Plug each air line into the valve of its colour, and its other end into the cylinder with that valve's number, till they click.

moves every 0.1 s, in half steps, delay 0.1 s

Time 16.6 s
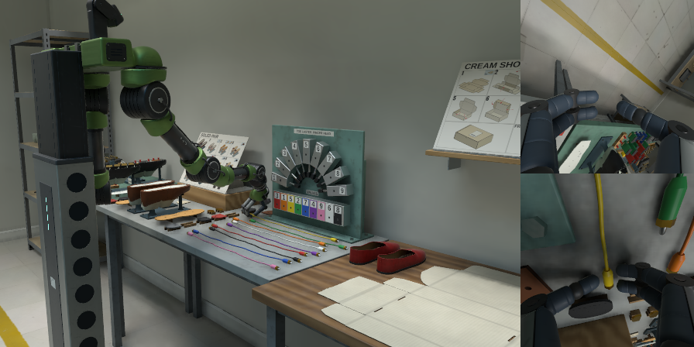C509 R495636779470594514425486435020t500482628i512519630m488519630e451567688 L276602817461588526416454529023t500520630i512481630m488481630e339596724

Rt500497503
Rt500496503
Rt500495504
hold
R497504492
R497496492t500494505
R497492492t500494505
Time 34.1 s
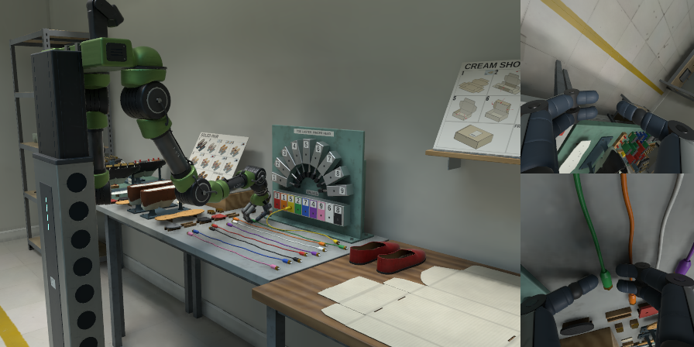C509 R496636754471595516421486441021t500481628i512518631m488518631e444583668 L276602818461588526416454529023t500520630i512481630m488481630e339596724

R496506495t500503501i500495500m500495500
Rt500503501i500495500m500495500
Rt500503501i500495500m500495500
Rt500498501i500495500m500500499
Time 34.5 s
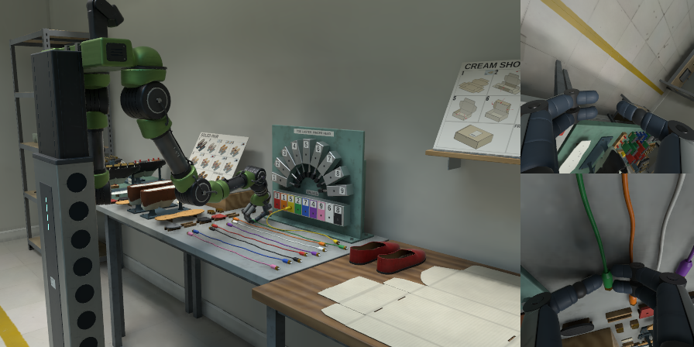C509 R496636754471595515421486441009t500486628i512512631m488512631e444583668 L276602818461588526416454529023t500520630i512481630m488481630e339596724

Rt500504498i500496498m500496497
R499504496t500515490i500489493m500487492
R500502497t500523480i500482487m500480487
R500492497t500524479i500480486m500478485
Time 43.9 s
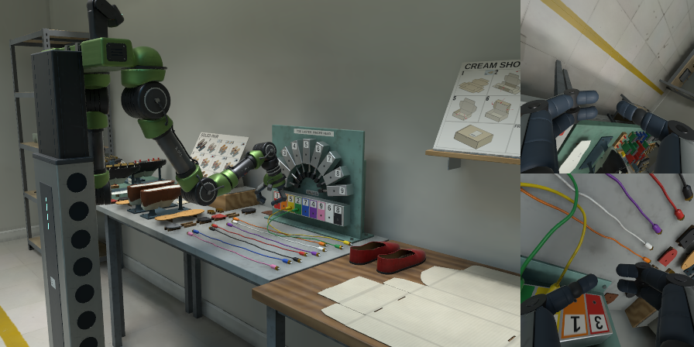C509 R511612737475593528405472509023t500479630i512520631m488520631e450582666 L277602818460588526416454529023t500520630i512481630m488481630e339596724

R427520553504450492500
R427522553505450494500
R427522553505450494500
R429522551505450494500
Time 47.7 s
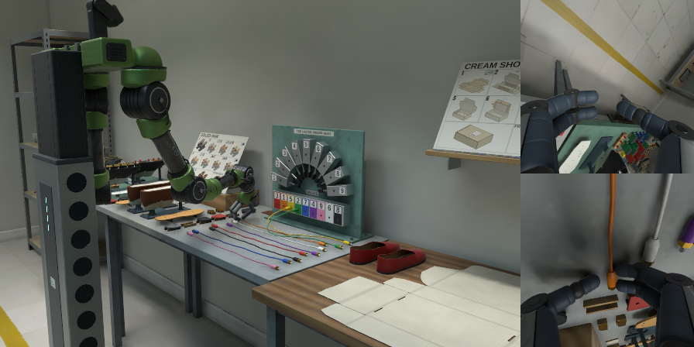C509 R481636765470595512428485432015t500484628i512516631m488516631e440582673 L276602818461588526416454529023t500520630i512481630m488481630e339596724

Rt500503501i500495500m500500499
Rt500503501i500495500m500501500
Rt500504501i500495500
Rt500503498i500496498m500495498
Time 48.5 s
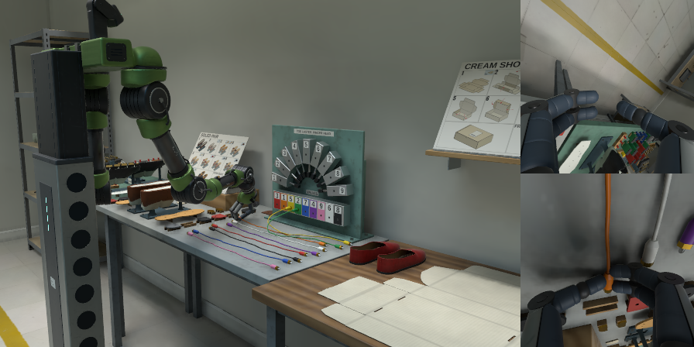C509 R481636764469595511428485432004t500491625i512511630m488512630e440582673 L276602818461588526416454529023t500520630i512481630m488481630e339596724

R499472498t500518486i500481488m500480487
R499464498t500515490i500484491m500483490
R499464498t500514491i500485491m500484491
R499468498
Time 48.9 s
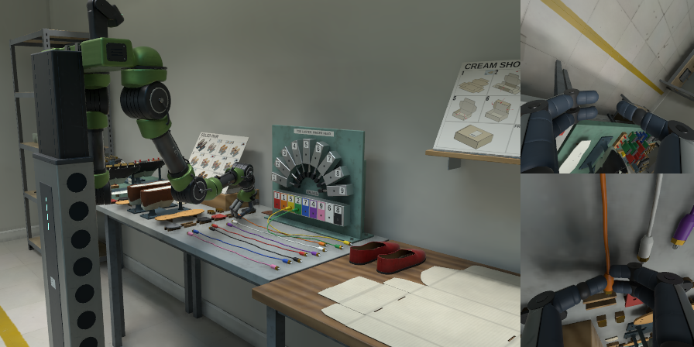C509 R481633764469594511428485432003t500491625i512510630m488512630e440582673 L276602818460588526416454529023t500520630i512481630m488481630e339596724

hold
R500488497
hold
hold
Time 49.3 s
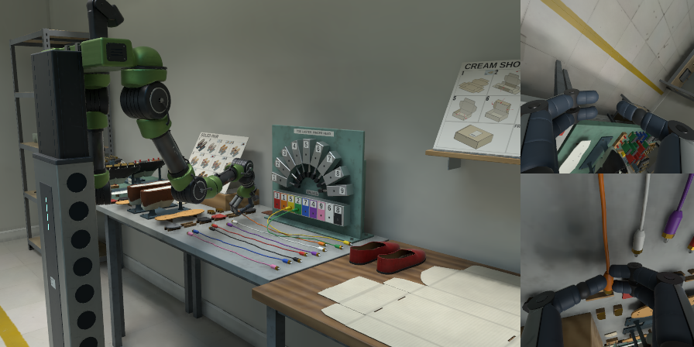C509 R481629764469594511428485432003t500491625i512510630m488512631e440582673 L276602818461588526416454529023t500520630i512481630m488481630e339596724

hold
hold
R510482490500504500500
R519464482500510497500
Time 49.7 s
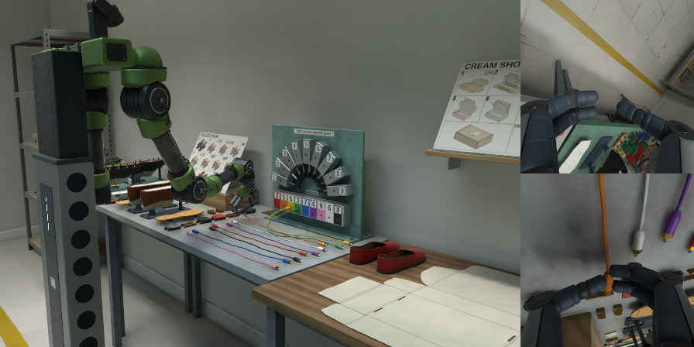C509 R481629764469594511428485432003t500491625i512510630m488512631e440582673 L276602818461588526416454529023t500520630i512481630m488481630e339596724

R527432476499518496500
R529408475498526494500
R530396473496534495500
R530398473495542494500
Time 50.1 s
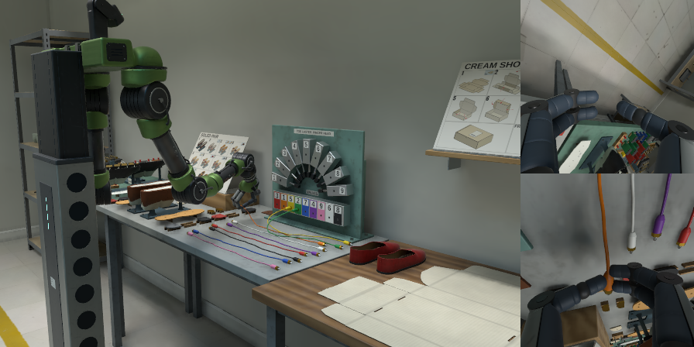C509 R484621762472595514423486438003t500491625i512510630m488512631e440583672 L276602818460588526416454529023t500520630i512481630m488481630e339596724

R530410473495546494500t500517488i500483489m500482489
R530424473495548494500t500519485i500481487m500480487
R530438473495546494500t500521483i500479486m500478485
R531448471494546492500t500520484i500480487m500479486
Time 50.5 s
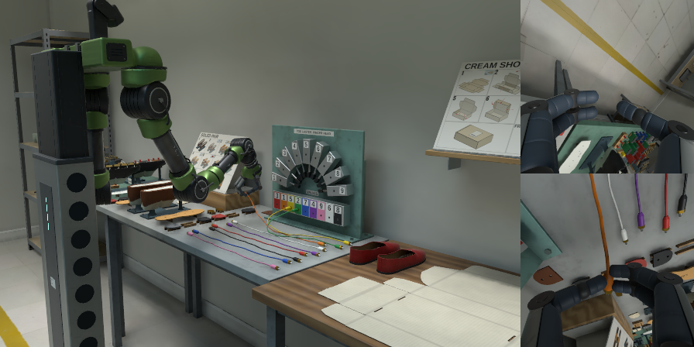C509 R489606758479596517410488459003t500491625i512510630m488512631e441582673 L276602818461588526416454529023t500520630i512481630m488481630e339596724

R531458471494546492500t500517487i500483489m500481488
R532468469494548492500t500515490i500485491m500484490
R535478470494548492500
R535486470494548492500
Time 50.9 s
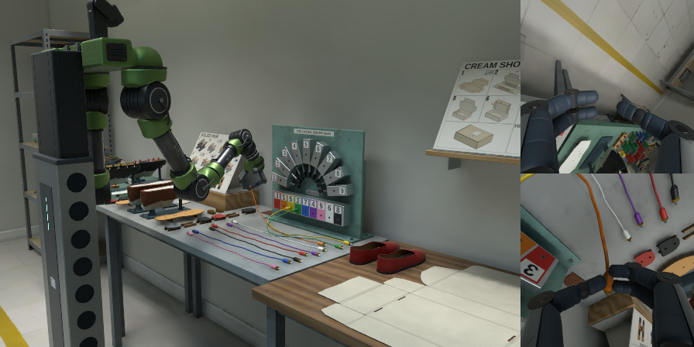C509 R495599754488597519402491483003t500491625i512510630m488512631e442581675 L276602818461588526416454529023t500520630i512481630m488481630e339596724

R538494470494546492500
R536502472494546492500
R536510472494546492500
R535514473496548491500
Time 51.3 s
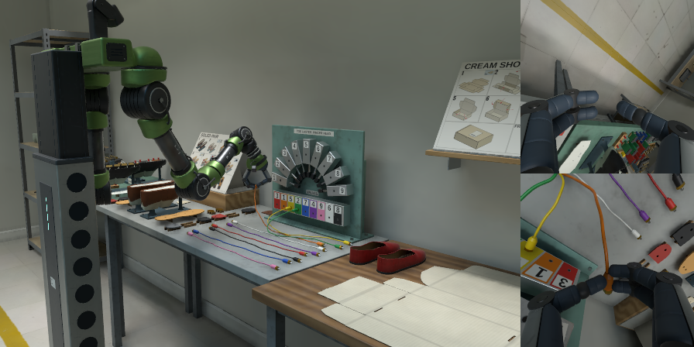C509 R501598749497598518401495510003t500491626i512510631m488512631e443580676 L276602818461588526416454529023t500520630i512481630m488481630e339596724

R535518473496548491500
R533522474497548492500
R534526475495546494500
R537530476494546492500
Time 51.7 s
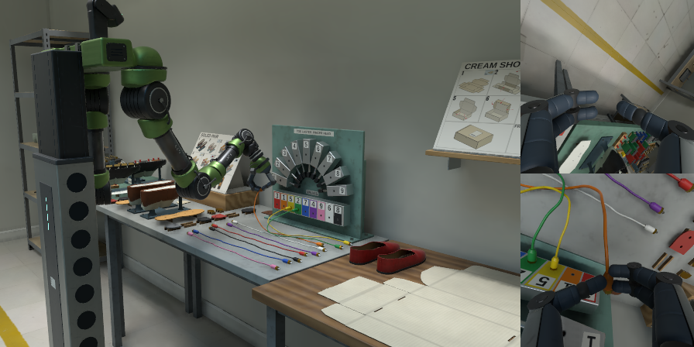C509 R506601745505599515406500535003t500491626i512510631m488512631e443579676 L276602818461588526416454529023t500520630i512481630m488481630e339596724

R539538479494546492500
R542544482494546492500
R545554487495542494500
R546558496497534492500
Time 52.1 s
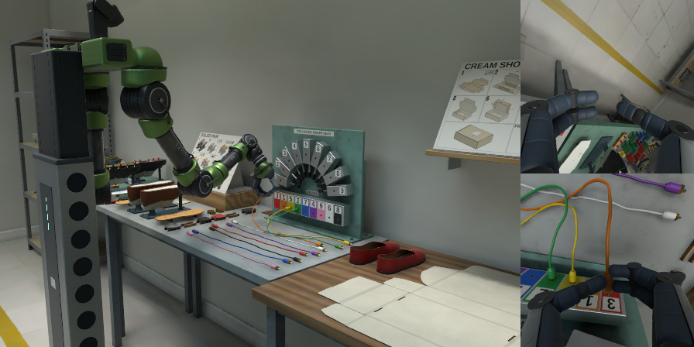C509 R513606742513599510419504558003t500491626i512510631m488512631e445577678 L276602818461588526416454529023t500520630i512481630m488481630e339596724

R542556504499522496500
R534550510
R523534508t500516488i500484489m500483489
R514522505
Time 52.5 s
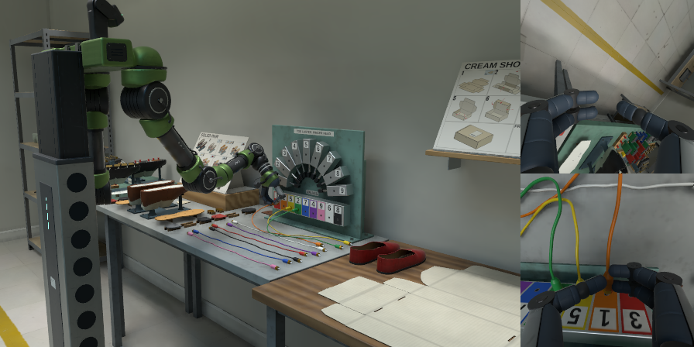C509 R520615743517598507428507569003t500491626i512510631m488512631e449574681 L277602818461588526416454529023t500520630i512481630m488481630e339596724

Rt500515490i500485490m500484490
R502504499500500500500
hold
hold
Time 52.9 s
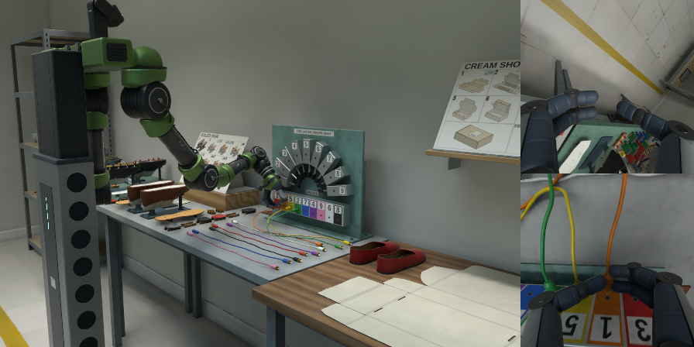C509 R521618744517598507429507570003t500491626i512510631m488512631e450573682 L276602818461588526416454529023t500520630i512481630m488481630e339596724

hold
R504500499498500504500
R510500503495500506500
R512500506495500506500
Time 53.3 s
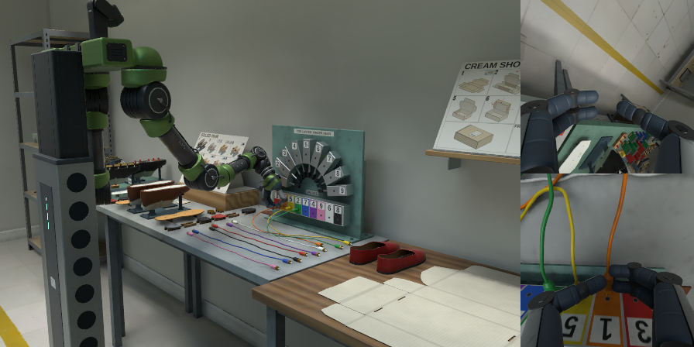C509 R522619744515599505429507570003t500491626i512510631m488512631e451571683 L276602818461588526416454529023t500520630i512481630m488481630e339596724

R512500506
R510500507
R510498507
R511498509
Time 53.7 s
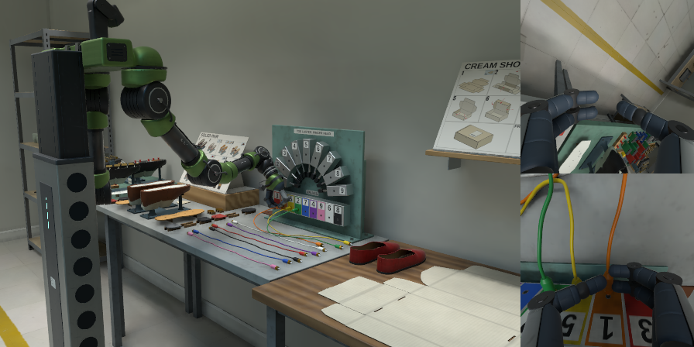C509 R524619745514599504429507570003t500491626i512510631m488512631e453569685 L277602818461588526416454529023t500520630i512481630m488481630e339596724

R513498508
R514498509t500516488i500484489m500483489
R518498512t500519486i500482488m500481488
R521498515t500520484i500480486m500479486
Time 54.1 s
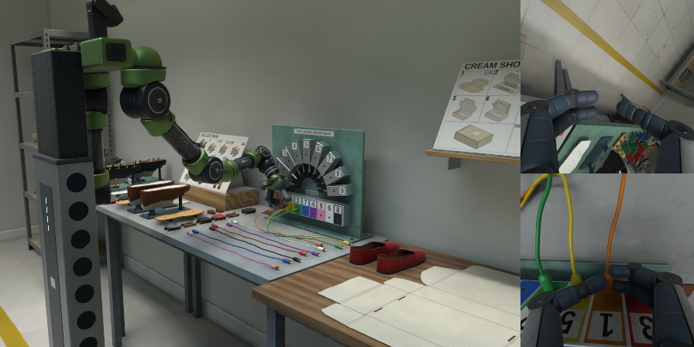C509 R525619746513599503429507570003t500491625i512510631m488512631e454567686 L276602817461588526416454529023t500520630i512481630m488481630e339596724

R521498515t500521482i500479485m500478485
hold
R517498513
hold
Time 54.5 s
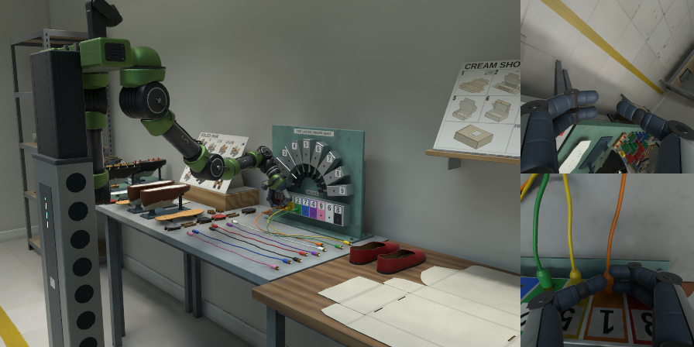C509 R526619747513599503429507570003t500491625i512510631m488512631e455564688 L276602817461588526416454529023t500520630i512481630m488481630e339596724

hold
R505498504
R499498498
R498498497
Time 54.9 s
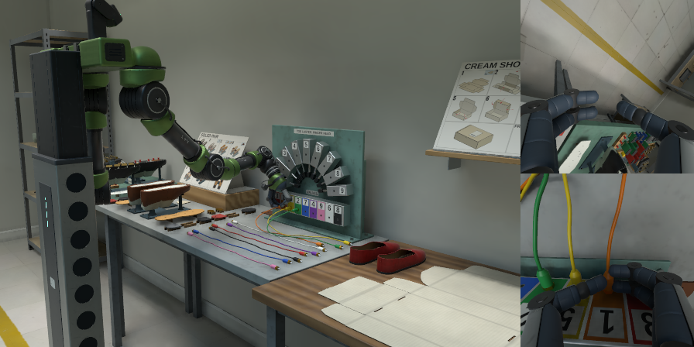C509 R526619747514599504429507570003t500491625i512510630m488512631e455564688 L276602817461588526416454529023t500520630i512481630m488481630e339596724

hold
R499498498
R501498502
hold
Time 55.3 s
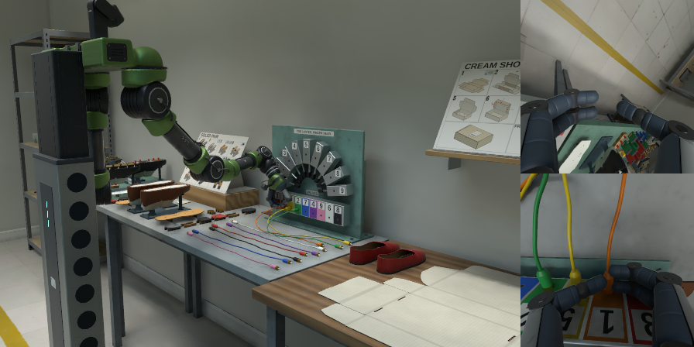C509 R526619747514599504429507570003t500491625i512510630m488512631e455566687 L277602818460588526416454529023t500520630i512481630m488481630e340596724

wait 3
R502496499t500519485i500481487m500480487
Rt500508494i500492493m500490493
R499494498t500494502i500504498m500502498
Rt500489504i500509500m500507500
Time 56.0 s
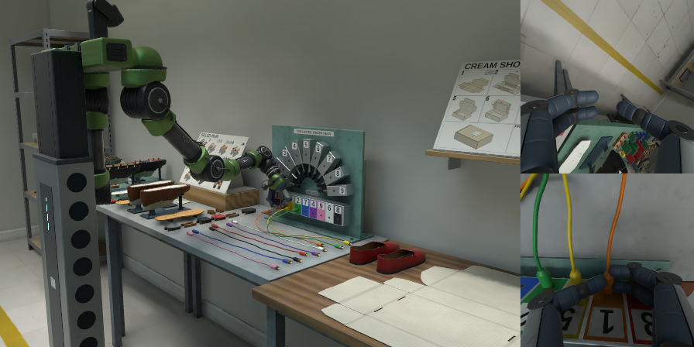C509 R526619747513599504429507570004t500491625i512511630m488512630e455565687 L276602818461588526416454529023t500520630i512481630m488481630e339596724

R500494497t500487505i500510501m500508500
R500492497i500507502
R498480497t500497501m500503500
R495466496i500500501
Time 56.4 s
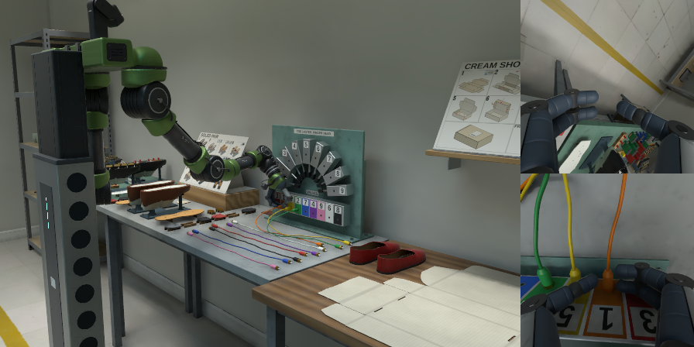C509 R526618747514599504429507570023t500479630i512519631m488519630e455565687 L276602818460588526416454529023t500520630i512481630m488481630e339596724

R485456489501494502500t500501500i500499500
R472454481502486503500t500501500
R456462477504474505500m500499501
R446472477505466506500
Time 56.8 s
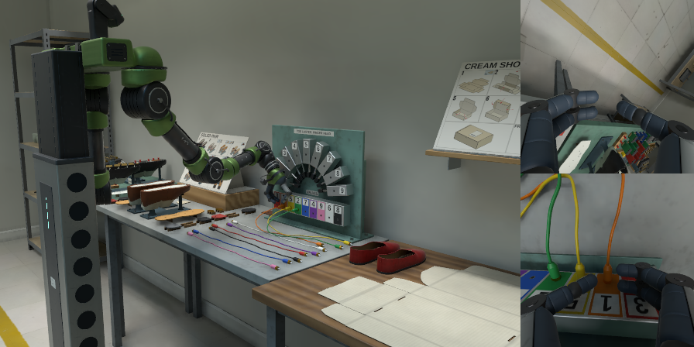C509 R524613746513599504427506568023t500479630i512519631m488520630e454567686 L276602818461588526416454529023t500520630i512481630m488481630e339596724

R439484484507458507500
R437496491507456507500
R437504498507454507500
R440510502507454507500
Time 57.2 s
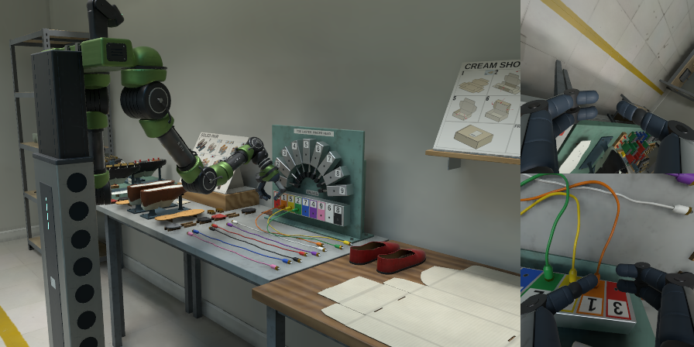C509 R514609744507599511413501549023t500479630i512519631m488519631e446577677 L276602818461588526416454529023t500520630i512481630m488481630e339596724

R441512503507452507500
R442514505507452507500
R442514505509452509500
R442516505509454509500
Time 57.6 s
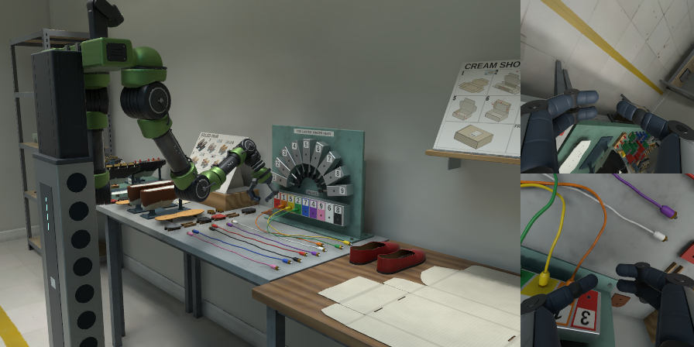C509 R506611745501599515404497528023t500479630i512519631m488519631e442581673 L276602818461588526416454529023t500520630i512481630m488481630e339596724

R442516505509454509500
R442518505507454507500
R442520505507452507500
R443522506509452509500
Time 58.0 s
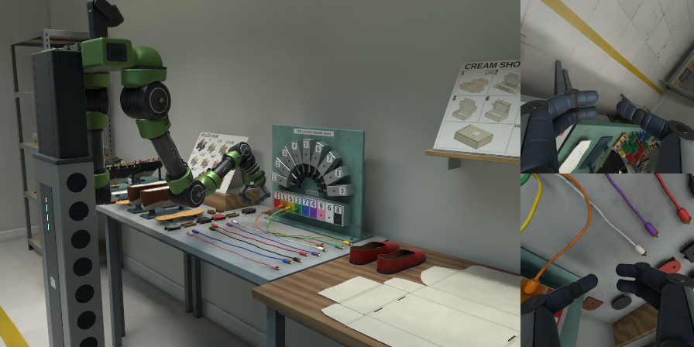C509 R496614746492598518400492502022t500479630i512519631m488519631e438585668 L276602818461588526416454529023t500520630i512481630m488481630e339596724

R445522505509454509500
R445522505509454509500
R445524505507454507500
R446524504507456507500
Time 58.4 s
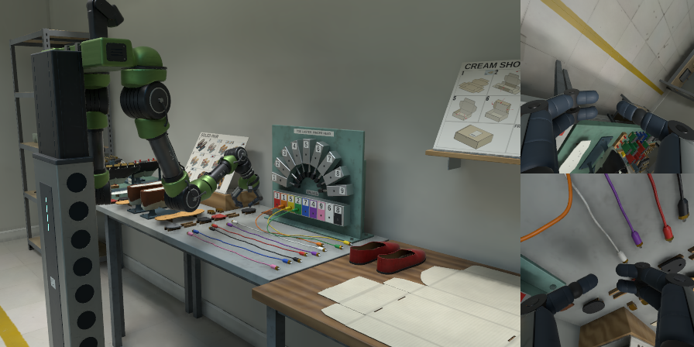C509 R487618748483597519404488476022t500479630i512519631m488519631e435588664 L276602818461588526416454529023t500520630i512481630m488481630e339596724

R452526502507458507500
R461526501507462507500
R476528498506468505500
R489530495504476505500
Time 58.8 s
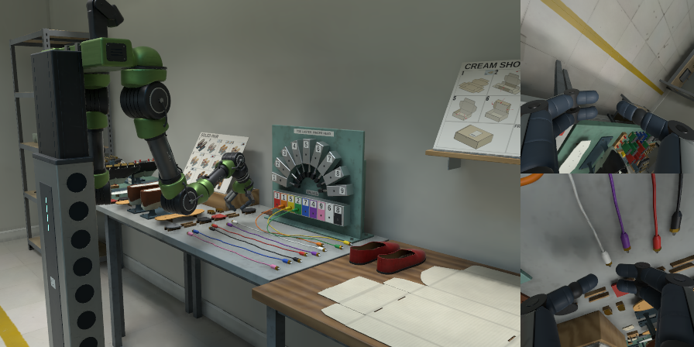C509 R479622749476595517413486453022t500479630i512519631m488519631e432590660 L276602818461588526416454529023t500520630i512481630m488481630e339596724

R496524495502484503500
R500516497
R500510497
hold
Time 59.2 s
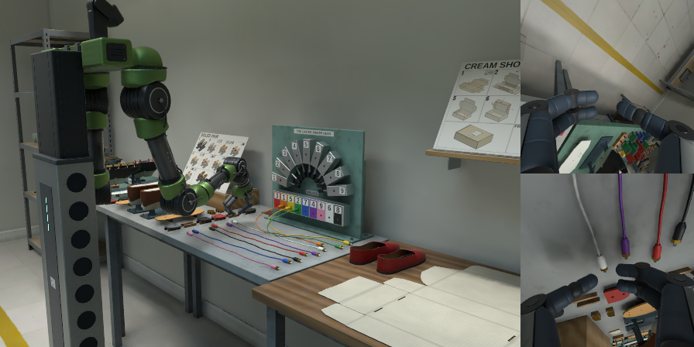C509 R477626748472595516419485444022t500479630i512519631m488519631e432590659 L277602818461588526416454529023t500520630i512481630m488481630e339596724

hold
R500498497
hold
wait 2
R498514501500496500500
